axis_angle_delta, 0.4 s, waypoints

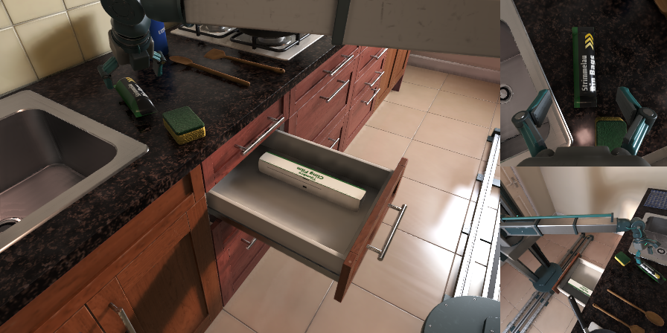R 982 291 386, 50 -20 -85, -38 -92 -1, 96. Base. Camera 368 713 714, 45 -62 -65, -82 -57 -3

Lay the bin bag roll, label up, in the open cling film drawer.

position: 5.8 -2.5 -7.7; gripper: 7.6
